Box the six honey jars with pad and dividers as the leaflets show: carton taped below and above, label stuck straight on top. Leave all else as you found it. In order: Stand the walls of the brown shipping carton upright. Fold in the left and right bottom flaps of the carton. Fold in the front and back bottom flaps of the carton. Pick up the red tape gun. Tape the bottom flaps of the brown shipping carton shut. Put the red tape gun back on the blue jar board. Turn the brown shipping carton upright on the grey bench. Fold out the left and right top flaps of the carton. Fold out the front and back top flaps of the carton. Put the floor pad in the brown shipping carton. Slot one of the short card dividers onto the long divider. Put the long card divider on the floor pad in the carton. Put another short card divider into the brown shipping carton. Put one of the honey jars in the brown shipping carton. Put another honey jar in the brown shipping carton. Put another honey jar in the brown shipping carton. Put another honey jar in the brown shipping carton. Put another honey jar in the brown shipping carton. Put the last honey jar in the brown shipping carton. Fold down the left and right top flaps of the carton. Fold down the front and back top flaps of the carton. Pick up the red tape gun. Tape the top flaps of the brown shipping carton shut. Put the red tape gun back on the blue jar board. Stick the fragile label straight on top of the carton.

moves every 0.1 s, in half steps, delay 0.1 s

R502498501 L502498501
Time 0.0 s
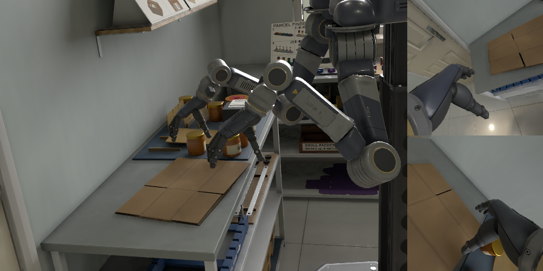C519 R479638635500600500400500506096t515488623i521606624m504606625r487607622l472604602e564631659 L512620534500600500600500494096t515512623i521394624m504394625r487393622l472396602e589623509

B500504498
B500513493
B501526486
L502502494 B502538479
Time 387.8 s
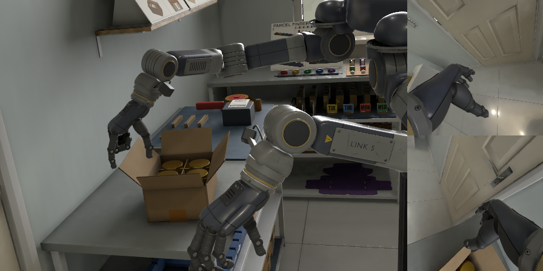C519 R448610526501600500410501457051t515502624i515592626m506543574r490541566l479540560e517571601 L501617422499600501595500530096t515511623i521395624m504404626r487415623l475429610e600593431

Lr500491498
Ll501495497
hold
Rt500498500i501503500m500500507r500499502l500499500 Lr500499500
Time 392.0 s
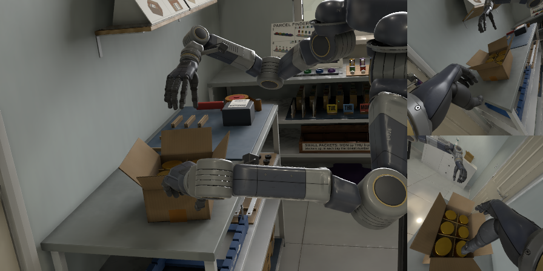C519 R482601601493595470469469410096t515488623i521604625m504606625r487607622l473602603e553599663 L484626499492587549541547422035t515477624i521427625m504426625r488428622l472426609e570611448

R462570566489478505500 L477512591511548515500t500496500i500505500m500505500r500505500l500505500
R450582555492484504500 L477510591513548516500t500497500i500505500m500505500r500505500l500505500
R449582543495488504500 L479508587511544515500t500497500i500504500m500505500r500505500l500505500
R469550506499492502500 L491504574506528509500i500505500m500505500
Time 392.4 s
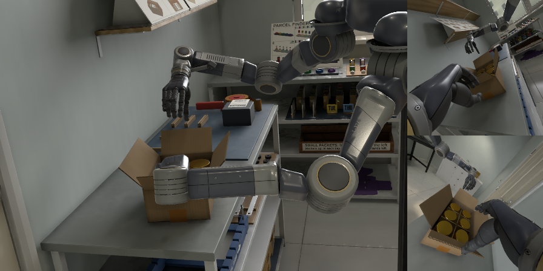C519 R474616616495591459487458410096t515488623i521604625m504606625r487607622l473602603e549601659 L479628519503582558504558418020t515471624i521436625m504436625r488436622l472435609e550607461

R489514466 L503500556t500496500i500505500m500505500r500505500l500506500e479494527
R499498448e494506491 L509498543t500496500i500505500m500505500r500505500l500506500e496502509
R501496445e496504492 L509502543t500496500i500505500m500503501r500505500l500506500
R497498447 L509510550t500496500i500505500m500503501r500505500
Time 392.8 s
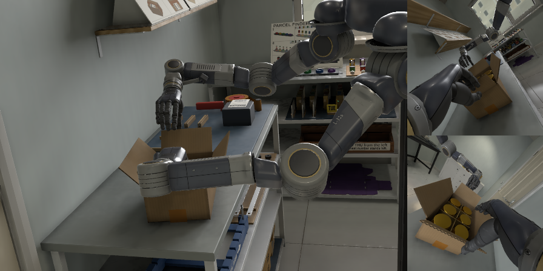C519 R469623612496591458491458410096t515487623i521604625m504606625r487607622l473602603e545601655 L477628533506580560491560421007t515466624i521443625m504445624r488443622l472443609e543604469

R495502451 L509516554t500496500i500505500m500502501r500504500l501502500
R495500461 L508522552t499495500m500504500
R498494467 L505504542t499495500m500502500
R503492468t500502501 L506498531t500497499i500503499m500499500
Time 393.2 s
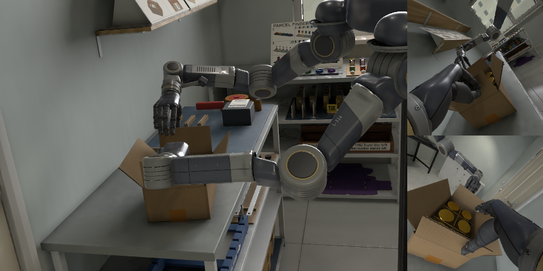C519 R468623602496591458490458410096t515487623i521604625m504606625r487607622l473602603e544603652 L478629543507580560491560421000t515461624i521448626m504449624r488449622l473447609e543606473

R503496468 L507500529t502486495i499509497m500503499
R500502468 L506504531t502483493i499510496m500503499
R500506468t501505502 L504510529t501492497i499505498m500501500
R500510471t501506502 L505514528t501497499i500501499m500499500
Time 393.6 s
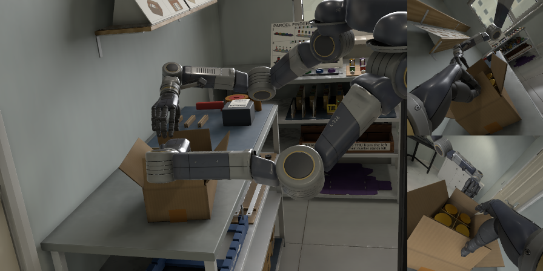C519 R468622595496591458490458410096t515485622i521604625m504606625r487607622l473602603e543604650 L479630550507580559491560420000t514458624i521451625m504451624r488449622l473447609e542607475

R500512471 L505518525t501498499
R502516472t500506502 L504520522i500501500
R501518474t500507502e496504492 L505522518m500500501e496502509
R500522478 L503522517t501491497i499504498m500502500e496500509
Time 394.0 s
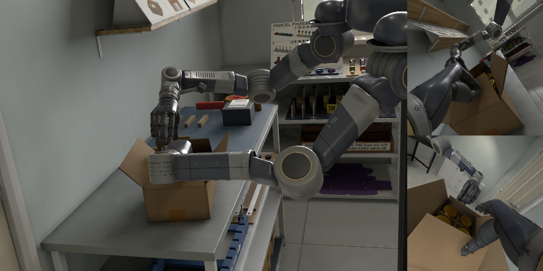C519 R467625589496591458490458410096t515485622i521604625m504606625r487607622l473602603e542606648 L480633556507580559492560420000t514460624i521450625m504450624r488449622l473447609e542609478

R499526480503500499500t501508503 L503522517t503479491i499512495m501505498e497504515
R500534476523500499500t501509503 L504524515t505468483i498518491m501508495e499506516
R499542473544500496500 L504524512t505469484e500504514
R501546474554500496500 L504516505t505473485
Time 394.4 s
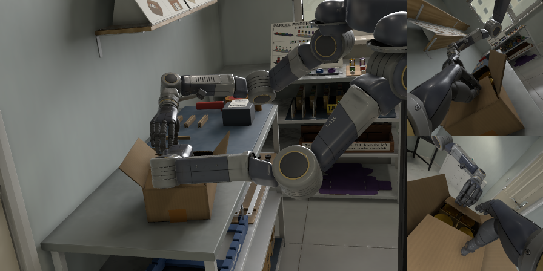C519 R467631585496594466490466407096t515486622i521604625m504606625r487607622l473603603e540605646 L480637559507580559492560420000t514454622i523450625m504451625r488449622l473447609e541609480

R500546478551500496500t501508502 L503500499i497519491
R501530488531500497500 L501454488t505476487m501508496r500504500l500503500
Rt501507502 L503410478500498500500t505478488i498517492r500500499l500500499
L517402478500492500500t505477487i497517492r500499500l500499500e511486452
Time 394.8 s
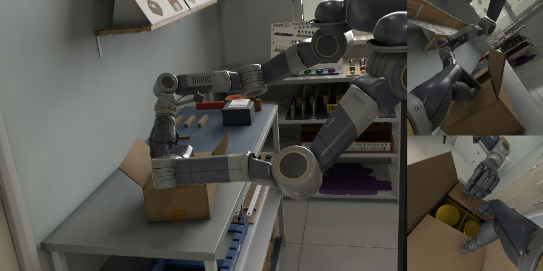C519 R466639582500600499490499401096t515489623i521604625m504607625r487607622l473603603e534598643 L480635559507580559492560420000t514452622i522450625m504450624r488450622l473448610e541609480

Rt501505501 L537422484497486501500t505476486i498518491r500498500e530502443
R503504499t501504501 L559458495496476499500t506475486e553526444
Rt501503501m500499501 L574486505494468498500t506474485i499520490m500509495e572542448
L584494512494466498500e578542454
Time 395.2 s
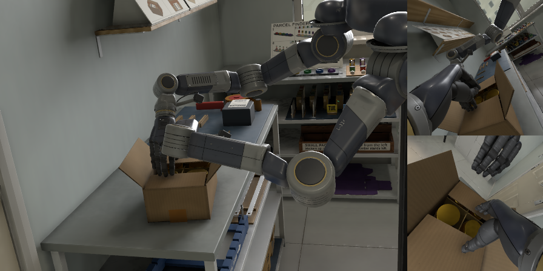C519 R466639582500600499490499401096t515490624i521604625m504607625r487607622l473603603e534598643 L487619556500582558501558418000t513452622i520449626m505450625r488449622l472447609e548610468

Rt501503501 L594496516494462498500t506475485i499519491e581538459
R502504501 L602498517494458498500t504483490i499513494m501506497e583532464
Rt501502501 L600498517494460498500t503491495i500508497m501503499e571520471
L591500516494464498500t502500499i499503499m501501500e559524492
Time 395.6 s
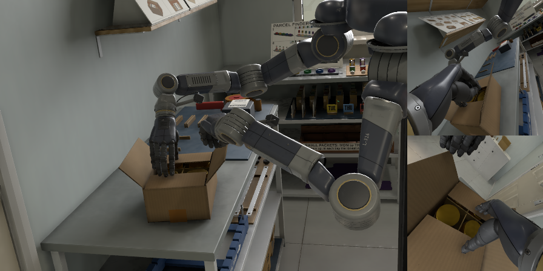C519 R466639582500600499490499401096t515489624i521604625m504606626r487607622l472603603e534598643 L506619559484585551526553419000t513451621i522450625m503450625r488449622l472447609e567619458

L576508513494468498500t500506502i498498501m500500501e558542518
Rt501502500m501500499 L536534510496476499500t500505501e552542526
Rt501501500m501501499 L494556508498488499500e532526520
L458542505498496499500i500501500
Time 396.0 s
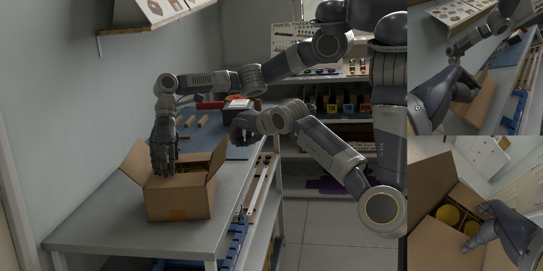C519 R466639582500600499490499401096t515489623i521604625m504606625r487607622l472603603e534598643 L521622561474586543545551426000t513455621i522449626m503450626r488449622l472447609e580627460

L443514505m500499500
L462500503
Rt500500501
Rm500501501 Lt500502500
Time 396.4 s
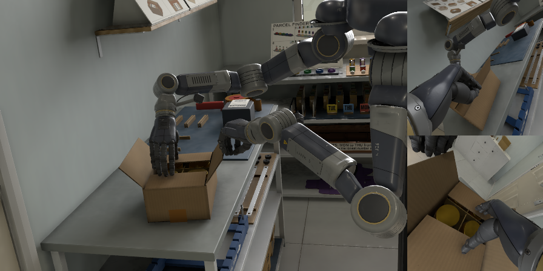C519 R466639582500600499490499401096t515489623i521604625m504606625r487607622l472603603e533598643 L512626563473586542546550427000t513456621i523450626m503450626r488450621l476450608e576626461

Rt501500500m500500501
L488510499
L462510503m500501499
L436510505
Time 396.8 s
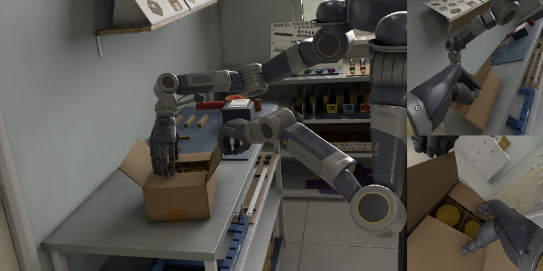C519 R467639582500600499490499401096t514488623i521604625m504607625r487607622l472603603e533598643 L512626563472586542546551427000t513457621i522450626m503449626r488451621l476450608e576626462

L432512504
Rt503501501 L441514505t501500501m501501500l496498501
L447518507
L451518508l499502500
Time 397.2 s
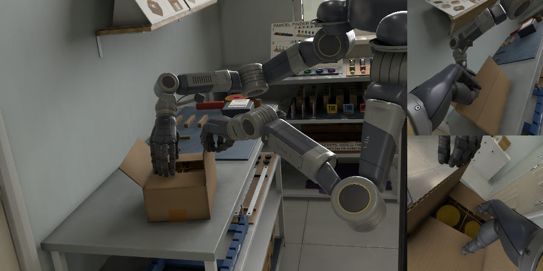C519 R467639582500600499490499401096t514487623i521604625m505607625r487607622l472603603e533598643 L500623563470586541545551427000t513457621i522450626m503450625r488449621l474445610e565621462

L457520507e471480504
R502502504502502501500 L461522505l501502499
Rm499499500 L463528504l501502499
L463534504
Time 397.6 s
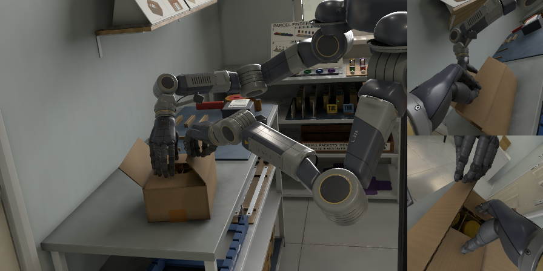C519 R466640582500600499490499401096t516488623i521604625m505607625r487607622l472603603e534598643 L489627565473587542546550427000t513457622i522450626m504449626r488450621l472446610e558617463

Rt499500500 L467540502l501500500
L471540500t501500500l500499500
Rt499499500 L477536499
R502490504501504498500m499497501 L483530500
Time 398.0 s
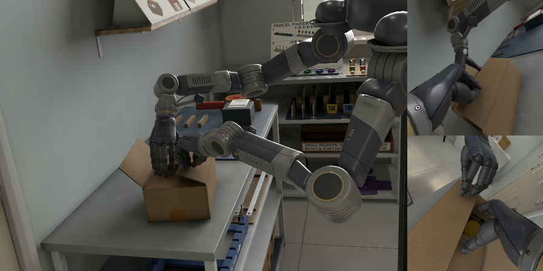C519 R466640582499600499489499401096t516488623i521604625m504608625r487607622l472603603e534598643 L482634566473587542546550427000t513457622i522450626m504450625r488451621l473447609e556617466

R503446514501520498500 L491520499
R501404523500536500500t500501500i500501500r500499500l499501500e508468537
R497402525500546500500e509460540 L501504498t502490496i499507497m500504498
R487424523500552500500t500502501i500498501m500498500r500497500l500499501 Lt502488496
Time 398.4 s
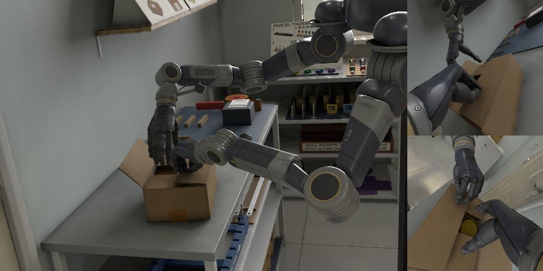C519 R466629585500600500475500403096t515488623i521605625m503605626r487607622l472604603e535595648 L480638566473587542547550427000t514456622i523450626m504450625r488449622l473446609e556617467

R470458519500560500500i500498501 Lt503487496i498507497
R458486515500568500500t499503501i500496501m501497499r500497500l500497502 Lt504487495i498506497
R455498513500572500500t500507502i500498501m501501500r500498500 Lt504486495m501505498
R455500513500572500500t500515502i500495501m500499500r500496500l500498501e491482496 Lt505485494i498508496m501505497
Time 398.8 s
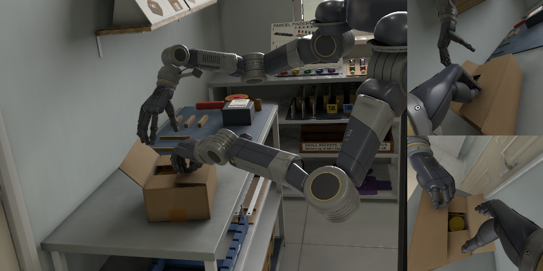C519 R460618590500600500435500424096t515490624i521602625m504603626r487603622l472601604e537590652 L480638566473587542547550427000t512455622i522453624m503450625r488449622l473446609e556617467

R454500514500572500500t500504501i500498500e483478489 Lt505484494i498508496
R455500516500572500500t500510501i500494501m500495500r500496500l500497501e477480480 Lt505483493i498509496m501506497
R455500516500572500500t500496498i500499499m500497499l500499501e470478470 Lt504487495i499506497m501505498
R457506514502568501500t500497498i500499499m500496499r500497500 Lt506482492i498509495m501507497
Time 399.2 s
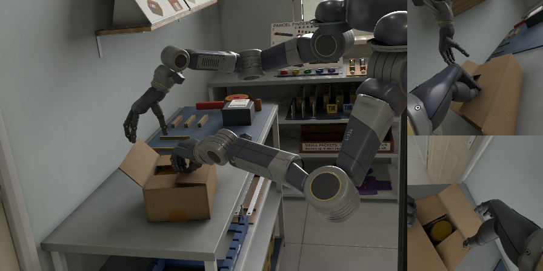C519 R450618593500600500405500470084t515500626i521597626m504601626r487599622l472599605e533586650 L480638566473587542547550427000t512454622i521453624m503449625r488449622l473446609e556617467

R470534509502552501500t500499500i499500500m500498500l500499501 Li498510495
R492554504500532500500t500515501i500492501m500494501 Lt506480491i499513494m501508496
R532542500500514500500t500499500i500499500m500498501 Lt507479490i500514494l500501500
R562514494i500502499 Lt507479489i500515493m501509495
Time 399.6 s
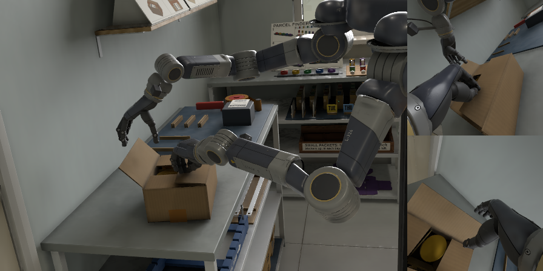C519 R443625595500600500400500509077t515504626i521594626m504596625r487596622l472597606e529587644 L480638566473587542547550427000t511452622i520451625m503448626r488449622l473446609e556617467

R576502491e526512532 Lt506479489
R574500488 Lt505480488i496511494m501510495l500501500
R560500476 Lt505488494i501508497m502508497
R545500466 Lt504496497i502503499m502506498
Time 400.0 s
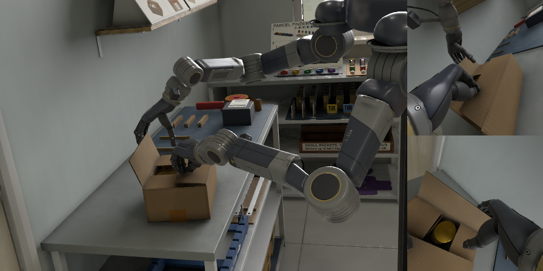C519 R458626594499600500401499511083t515498625i521598625m504595626r487596622l472598606e535590650 L480638566473587542547550427000t511449621i520454624m502447626r488449622l472447609e556617467

R540500474 Lt501505501i500498501m501503499
R540502488l501499500 Lt500506501i500496501m500502500
R539508493i501498501
R538512494m500498500e510508507 Li501497501
